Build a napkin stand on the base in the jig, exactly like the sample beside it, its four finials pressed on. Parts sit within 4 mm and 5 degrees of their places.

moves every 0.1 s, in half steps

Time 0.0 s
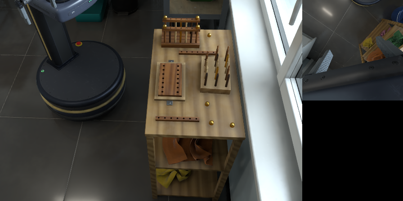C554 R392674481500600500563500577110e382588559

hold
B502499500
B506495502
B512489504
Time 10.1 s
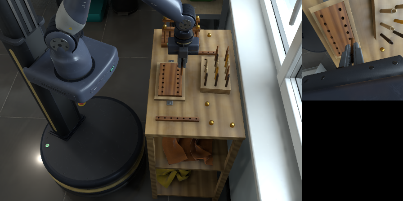C554 R522719452500600500600500494008e463598453

R424504445
R429506452
R440506459
R458508472
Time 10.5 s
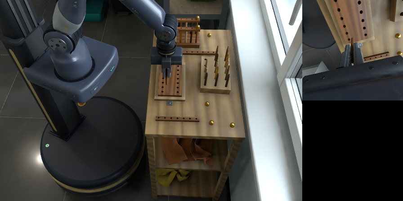C554 R505720440500600500600500494008e455594449

R475510482
R486508492
hold
hold
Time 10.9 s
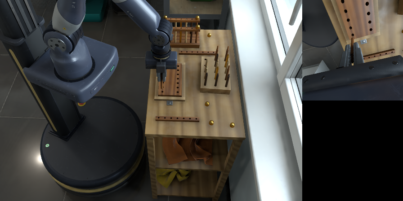C554 R502722438500600500600500494008e455594448

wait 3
R501500498
hold
R500500500
hold
hold
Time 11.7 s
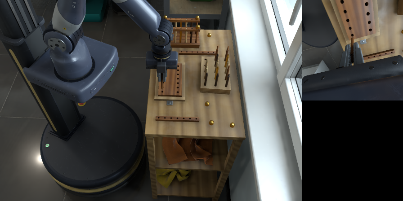C554 R502722438500600500600500494008e455594448

R499514502
R498526504
R498528504
R499522502
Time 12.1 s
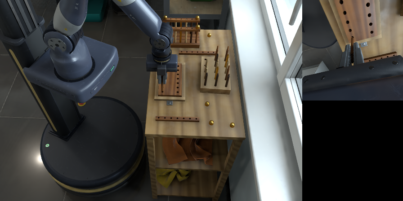C554 R502727438500600500600500494008e459596447

R498520499
R498518499
R498510499
R498504499
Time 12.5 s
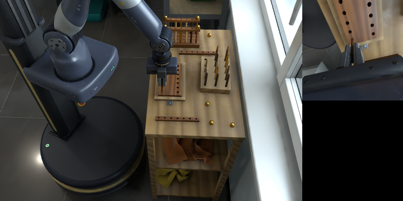C554 R502730438500600500600500494008e462598447

hold
hold
R498510499
R498518499500500500514
R498514499
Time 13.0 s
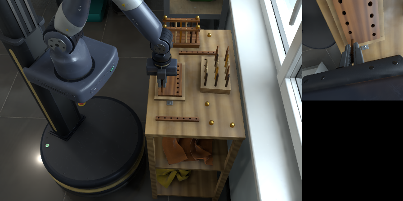C554 R502732438500600500600500494010e464599446

hold
hold
hold
R500492500
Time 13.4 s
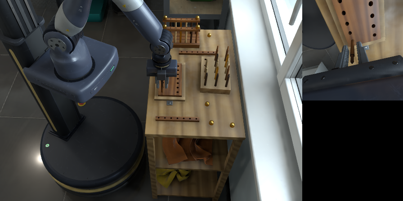C554 R502733438500600500600500494022e464600446

R500484500
R498466499
R498446499
R498430499
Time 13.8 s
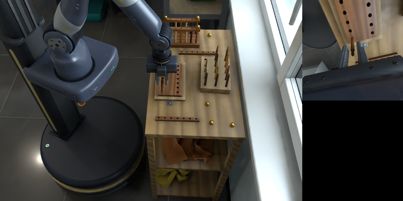C554 R502726438500600500600500494022e458596447

R502422501
R517420501
R536428503
R560458508
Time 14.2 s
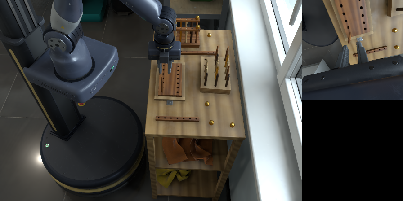C554 R506709439500600500600500494022e448591450

R581496511
R590518510
R592524511
R590526510
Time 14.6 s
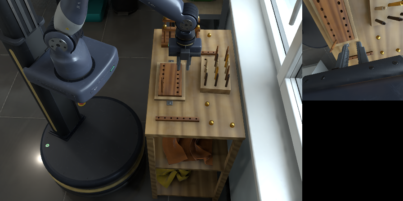C554 R524711441499600500600501494022e461598450

R588526510
R577522509
R563518507
R544512505
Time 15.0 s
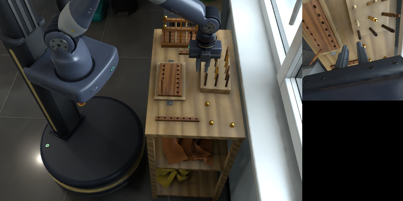C554 R542716443499600500600501494022e475607450

R529508504
R513502501
hold
R498498499
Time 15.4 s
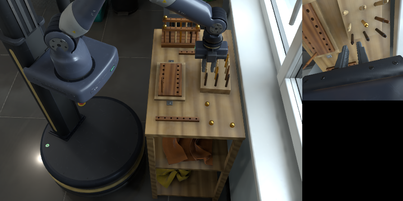C554 R546717444500600500600500494022e478610450

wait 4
R496496498
hold
hold
hold
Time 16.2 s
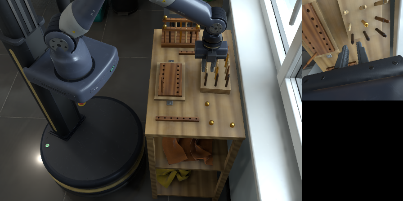C554 R546717444500600500600500494022e478610450

R497522501
R497546501
R497558501
R498556499
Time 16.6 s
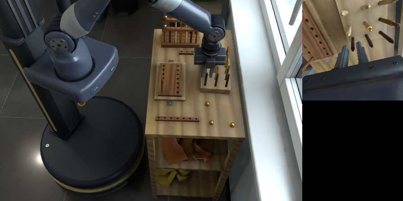C554 R546726444500600500600500494022e481613450

R498542499
R498526499
R497510501
hold
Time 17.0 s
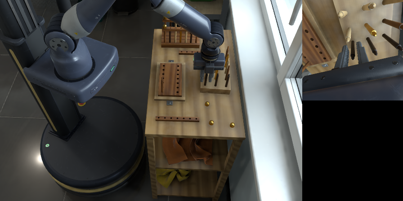C554 R546732444500600500600500494022e484616450

hold
R496498498500500500478
hold
hold
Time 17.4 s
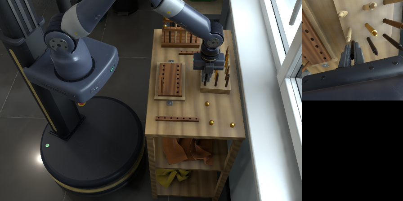C554 R545732444500600500600500494009e484616450

hold
R498496499
R498494499
R498486499
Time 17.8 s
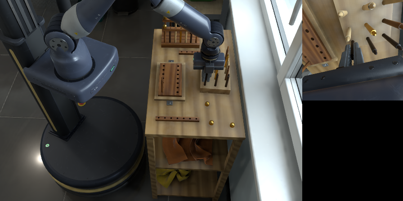C554 R545731444500600500600500494008e484616450

R498464499
R494446499
R460458501
R422482502
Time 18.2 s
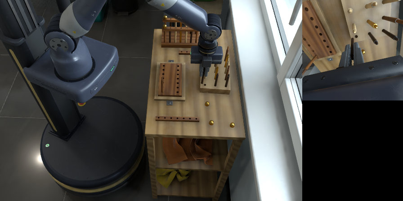C554 R542723444500600500600500494008e479611450

R401494501
R399496500
R396498501
R399498500
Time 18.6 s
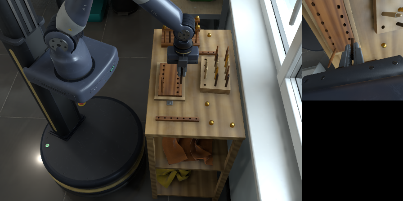C554 R518723444500600500600500494008e467601451

R408498500
R423498500
R442498502
R462498500
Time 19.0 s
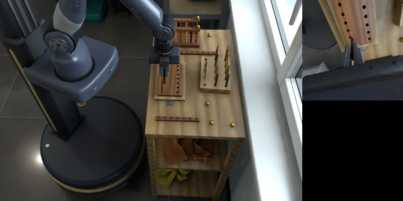C554 R504723445500600500600500494008e457595451

R480500500
R494500499
hold
hold
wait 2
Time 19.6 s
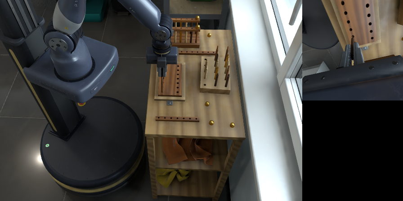C554 R502723445500600500600500494008e456595451

R499518497
R499536497
R499536497
R498524499
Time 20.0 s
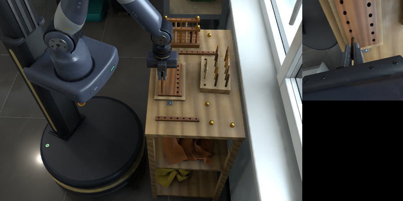C554 R502728444499600500600501494008e461597450

R498512499
hold
hold
R498498499
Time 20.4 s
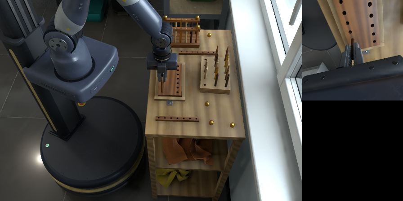C554 R502730444500600500600500494008e462598450

hold
R498504499
R498514499
R498518499500500500514
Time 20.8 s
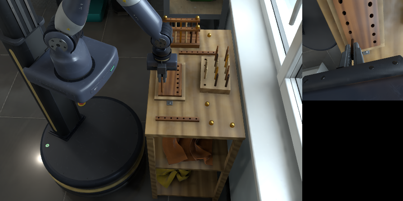C554 R502732444500600500600500494008e463599450

hold
hold
hold
R498496499
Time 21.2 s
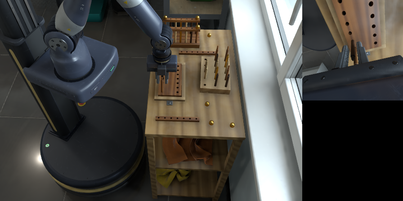C554 R502733444500600500600500494022e464600450

R498492499
R498478499
R500458500
R500438500
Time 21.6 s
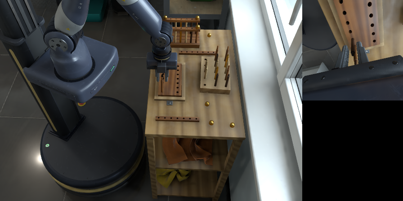C554 R502728444500600500600500494022e460597450

R500426500
R508424502
R531428505
R553448509
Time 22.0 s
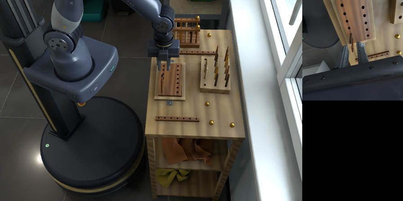C554 R505712445500600500600500494022e449592452

R573480514
R585506517
R589518517
R589520517
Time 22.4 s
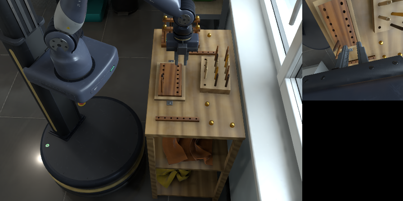C554 R523711448499600499600501494022e460597453

R587520516
R581520515
R571516513
R557512511
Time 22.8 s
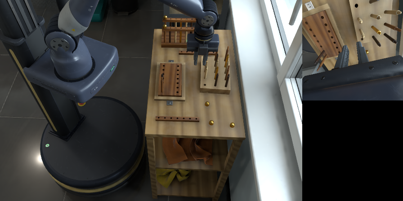C554 R541716452499600499600501494022e474606454

R539508507
R520504505
R508500502
hold
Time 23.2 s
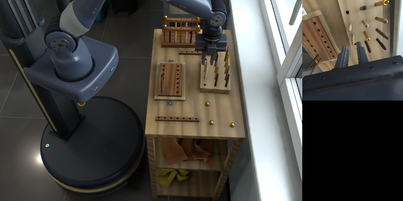C554 R547717453499600499600501494022e478610455

hold
R496520498
R496544498
R496558498
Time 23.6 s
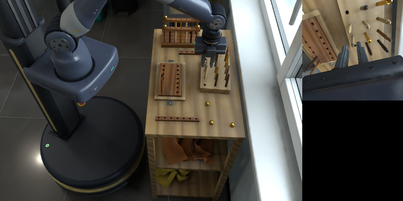C554 R547722453499600500600501494022e480612455

R498556499
R498542499
R498526499
hold
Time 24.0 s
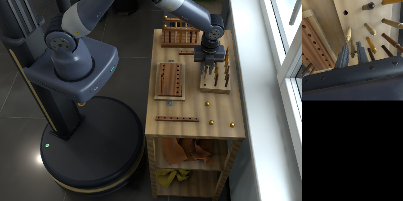C554 R547731453499600500600501494022e485616455

R498502499
hold
R498498499501500498478
hold
hold
